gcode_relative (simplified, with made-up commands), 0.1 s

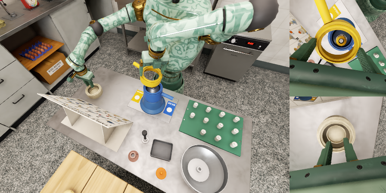R 593 -296 80, 0 0 -100, 26 -97 0, 28. L 433 98 285, 0 -16 -99, -74 66 -11, 99. Base. Camera 827 360 758, -44 -36 -82, -58 81 -4

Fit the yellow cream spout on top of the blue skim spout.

T2 G91 G1 X-0.1 Y0.7 Z-3.1 A1.7 B0.3 C3.6 S88.8
